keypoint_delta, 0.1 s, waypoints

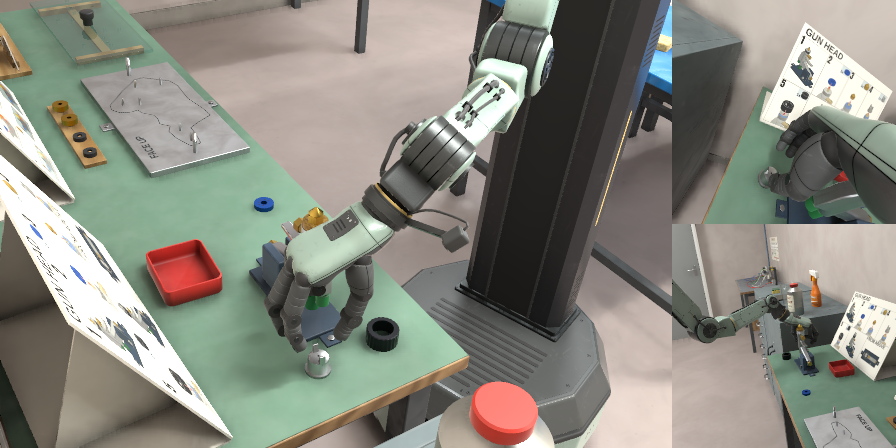R 14 676 688, -8 99 -12, -95 -11 -30, 38, tips 20 27 149, 31 85 150, 8 85 150, -13 48 79. Base. Camera 747, 3 60 80, 100 -5 0

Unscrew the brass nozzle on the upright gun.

R514475522478498454469480467t500500500i500500500m500500500r500500500 B501500500
